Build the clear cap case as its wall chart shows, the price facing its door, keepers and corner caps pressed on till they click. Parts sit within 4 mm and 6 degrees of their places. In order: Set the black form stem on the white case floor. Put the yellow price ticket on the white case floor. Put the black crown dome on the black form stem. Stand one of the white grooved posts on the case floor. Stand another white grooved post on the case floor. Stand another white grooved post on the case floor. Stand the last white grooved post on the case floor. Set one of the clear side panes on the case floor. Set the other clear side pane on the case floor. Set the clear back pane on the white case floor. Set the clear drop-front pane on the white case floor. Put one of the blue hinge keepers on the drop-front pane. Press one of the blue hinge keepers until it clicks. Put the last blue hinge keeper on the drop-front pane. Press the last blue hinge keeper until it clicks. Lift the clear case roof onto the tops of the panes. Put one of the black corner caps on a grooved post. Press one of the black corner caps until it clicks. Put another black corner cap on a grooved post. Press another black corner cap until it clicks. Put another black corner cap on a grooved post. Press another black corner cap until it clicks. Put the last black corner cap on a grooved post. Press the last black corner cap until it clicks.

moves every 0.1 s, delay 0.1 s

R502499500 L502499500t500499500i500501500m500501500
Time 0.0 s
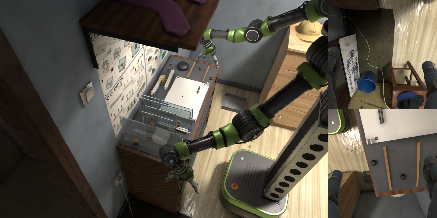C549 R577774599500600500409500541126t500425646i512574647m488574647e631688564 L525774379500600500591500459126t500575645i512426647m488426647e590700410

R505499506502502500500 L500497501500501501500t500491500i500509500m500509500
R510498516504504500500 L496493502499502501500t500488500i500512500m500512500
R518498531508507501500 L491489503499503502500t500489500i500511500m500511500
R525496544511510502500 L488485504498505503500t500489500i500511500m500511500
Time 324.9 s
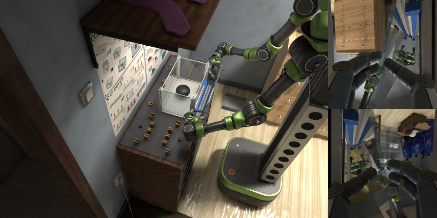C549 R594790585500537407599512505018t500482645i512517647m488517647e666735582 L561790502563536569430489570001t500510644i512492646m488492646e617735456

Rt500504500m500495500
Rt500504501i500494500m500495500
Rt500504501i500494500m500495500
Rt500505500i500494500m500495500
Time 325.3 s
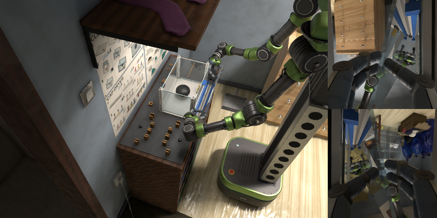C549 R593790585500537407599512505008t500486645i512511647m488512647e666735582 L561790502563536569430489570001t500510644i512492646m488492646e617735456

Rt500500499i500498499m500494499
Rt500506497i500495497m500496498
Rt500516493i500487494m500490495
Rt500525488i500482491m500484492
Rt500526486i500480490m500482491
Ri500479489m500481490
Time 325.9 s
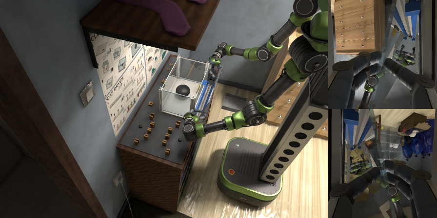C549 R593790585500537407599512504001t500490645i512508647m488508646e666735581 L561790502563536569430489570001t500510644i512492646m488492646e617735456

Rt500523487
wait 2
R504492499 L504491498500500501500
R507483498501499501500 L507482497
R515470495502499504500 L516471493501500504500
R523461491503499508500 L524461489503500508500
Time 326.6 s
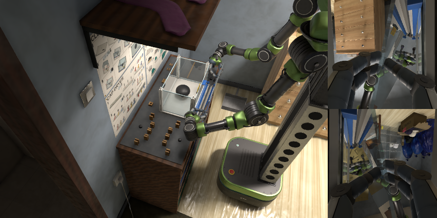C549 R594787585500537407599512505001t500491645i512509647m488508646e667736580 L562787501563537569430488570001t500510645i512492646m488492646e619736456

R527454489505499513500 L529454487506500513500
R527451489507499518500 L529450487508500518500
R525450490508499521500 L526450489509500520500
R523451492508499522500 L523451491509501521500
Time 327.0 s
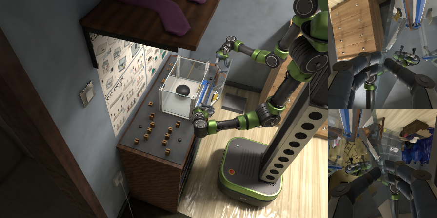C549 R603773581494543410596527506001t500491645i512509647m488508646e678739570 L571772498555542572432473568001t500510645i512492646m488492646e635739456

R521453493508499522500 L521454492509501521500
R519456493508499522500 L519457492509501522500
R518460493508499523500 L518460492509501522500
R516463494508499523500 L516463493509501522500
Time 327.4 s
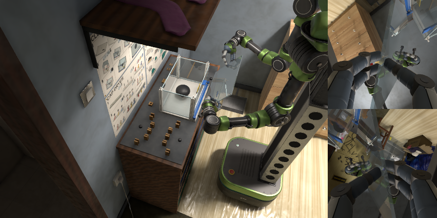C549 R610756578481549415584553511001t500491645i512509647m488508646e687740559 L578756495542549576444448564001t500510645i512492646m488492646e649740458

R514467495508500523500 L514467494509501522500
R511470496508499522500 L511470495510501522500
R505474498508499522500 L505474498510501522500
R497478502508499522500 L497479501509501522500
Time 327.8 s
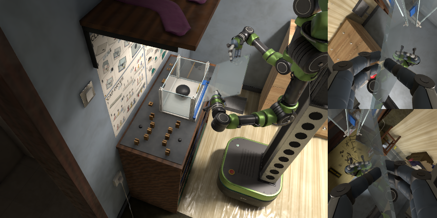C549 R613746577468550420568571518001t500491644i512509647m488508646e691739554 L582745494529550582461429558001t500510645i512492646m488492646e655739460

R482486508508500521500t500522489i500478489 L482487507508501520500
R468495513507500520500 L467495513508500519500i500520489
R452503519507500518500 L452503518507500517500
R442509523506499517500 L442509522507500517500
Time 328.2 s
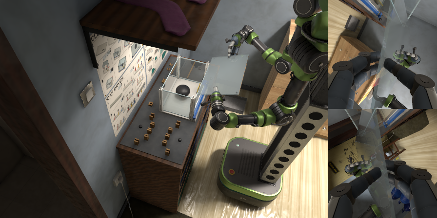C549 R606743580457548423551583523001t500491645i512509647m488508646e689740556 L575742497520548585477418552001t500510645i512492646m488492646e653740459

R436512525506500516500 L436513524506500516500
R436513526506500515500 L435514525506500515500
R441513524506501513500 L440513523504500513500
R447512521505500511500 L447512521504499512500
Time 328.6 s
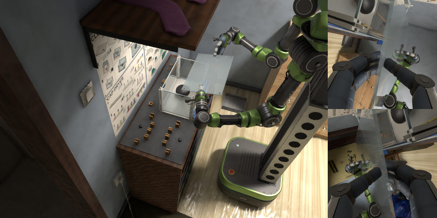C549 R584747588449544426535589529001t500491645i512509647m488508646e679739569 L553747505512544589492411545001t500510645i512492646m488492646e636739456

R453512519504500509500 L453511518503499510500
R457511517504500508500 L457511517502499508500
R458511517504501507500 L458512516502500507500
R459511516503501506500 L459512516502500506500
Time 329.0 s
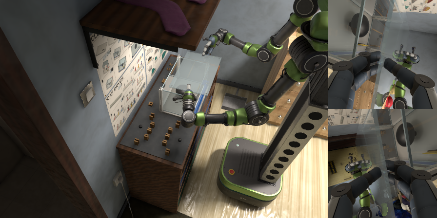C549 R567751594445541428525591533001t500491645i512509647m488508646e666736580 L536751511507542591502409542001t500510645i512492646m488492646e620736456

R463510515503501505500t500521489i500477488m500480490 L463510514501500506500
R470508512502500504500 L469508512501500505500
R482504507 L481504507
R493501503
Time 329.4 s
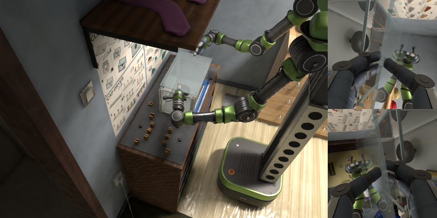C549 R554755599442540429520592535001t500491645i512509647m488508646e655730589 L523755516505540592508408539001t500510645i512492646m488492646e606730457

hold
R502498500501501500500 L502498499499499500500
hold
R501499500
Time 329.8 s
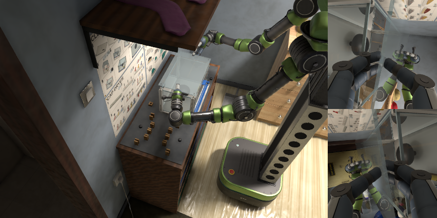C549 R553755600442540429520592535001t500491645i512509647m488508646e653729590 L522755516504540592508409540001t500510645i512492646m488492646e603729458

hold
hold
hold
hold
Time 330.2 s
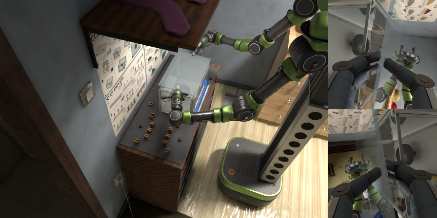C549 R553756600442540429520591535001t500491645i512509647m488508646e653729590 L522756517504540591508409540001t500510645i512492646m488492646e603729458

L501499498
hold
hold
hold
R501503500501500500500 L500503499
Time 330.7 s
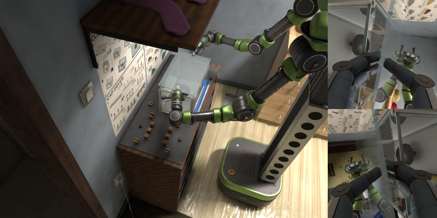C549 R553756600442540429520591535001t500491645i512509647m488508646e653729590 L522756516504540591508409540001t500510645i512492646m488492646e603729458

R501507501 L500507500500501501500
R501509501 L500509500
R501507501 L500507500
R502505500 L501505499
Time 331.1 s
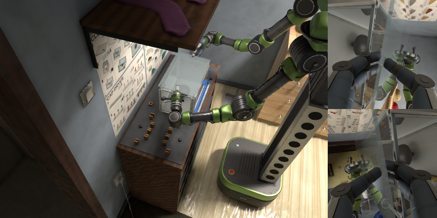C549 R553758600442540429520591535001t500491645i512509647m488508646e652728590 L521758517504540592509409539001t500510645i512492646m488492646e601728458

R503503500 L502504498
R504503499 L503503498499500499500
R503503499500500499500 L503503498
R503503500499500497500 L502503498499500498500
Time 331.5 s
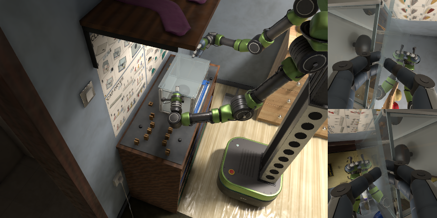C549 R553760600442540429520591536001t500491645i512509647m488508646e652728591 L522760517504540591508409540001t500510645i512492646m488492646e601728458

R502503500 L501503499499500497500
Rt500520490i500476487m500479489 L501502499i500521488
R502501500500500499500
L501500499499500500500
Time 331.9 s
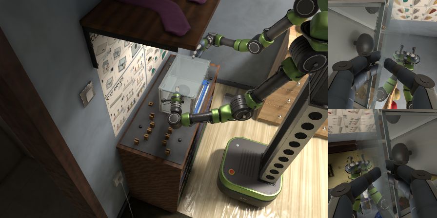C549 R554761600443541429522591534001t500490645i512508647m488507646e652728591 L522761516506540591506409540001t500510645i512492646m488493646e600727458

hold
R501500500
hold
Rt500521489m500482490
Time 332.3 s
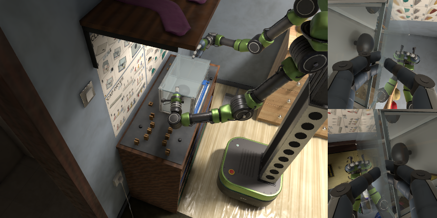C549 R554761600443541429523591534001t500490645i512508647m488507646e652728591 L522761516506541591505409541001t500510645i512492646m488493646e600727458

hold
R501499500 L501499500
Lm500519490
hold
hold
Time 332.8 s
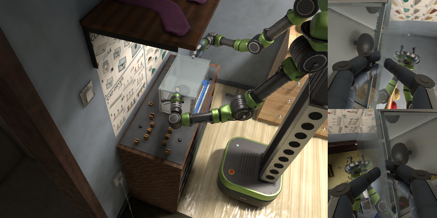C549 R554761600443541429523591534001t500490645i512508647m488507646e652728591 L522761517506541591505409541001t500510645i512492646m488493646e600727458

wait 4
R501499499500500500500t500515493i500483491m500487493 L501499499500500500500t500486494i500516492m500513494
Rt500505498i500495498m500496498 Lt500496498i500505498m500504498
Rt500499500i500501500m500501500 Lt500501500i500499500m500499500
R501499500t500498500i500502500m500502500 Lt500502500i500498500m500498500
Rt500497500i500503500m500504500 Lt500503500i500497500m500496500
Rt500496500i500504499m500506500 Lt500504500i500497499m500495500
